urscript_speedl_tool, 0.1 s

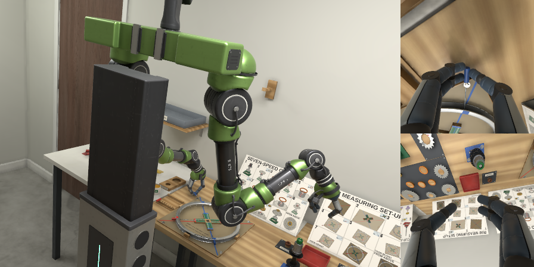R 573 590 1078, 25 93 28, -74 0 67, 38, tips 0 -28 145, 12 27 147, -12 27 147. L 109 893 1644, -1 100 3, 93 0 38, 5, tips 0 11 145, 12 -11 146, -12 -11 146. Base. Camera 914, 5 31 95, 99 -16 0

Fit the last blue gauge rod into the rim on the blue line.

speedl(in_tool([0.000, 0.000, 0.000, 0.00, 0.00, 0.00]), a=5) # right
rq_move(177) # right
set_thumb([0.000, 0.000, 0.000]) # right
set_index([0.000, 0.000, 0.000]) # right
set_middle([0.000, 0.000, 0.000]) # right
speedl(in_tool([-0.068, 0.051, -0.005, -0.06, 0.05, 0.49]), a=5) # left
rq_move(255) # left
set_thumb([0.000, 0.000, 0.000]) # left
set_index([0.000, 0.000, 0.000]) # left
set_middle([0.000, 0.000, 0.000]) # left
set_base([0.000, 0.000, 0.00])
